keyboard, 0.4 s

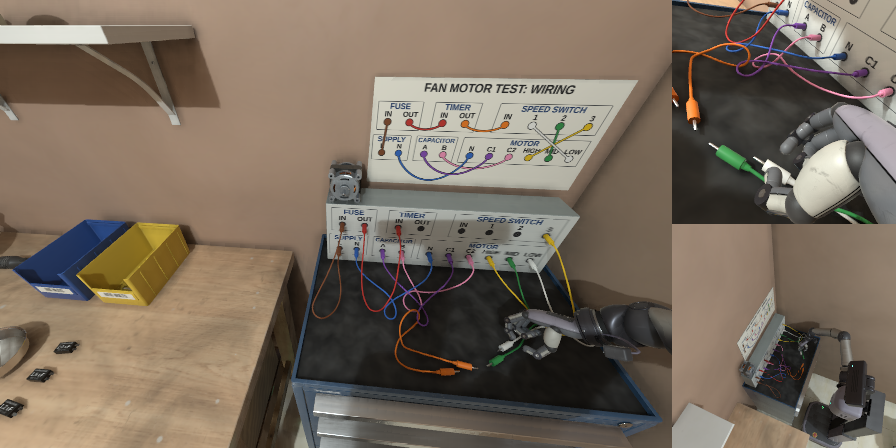R 379 530 266, -44 87 -23, -46 0 89, 8, tips 15 25 91, 15 54 92, 6 36 62, -8 33 56. Base. Head 6 38. Camera 1529, 0 61 79, 100 0 0

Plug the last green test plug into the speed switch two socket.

> a33 f4 s15 e2 l1
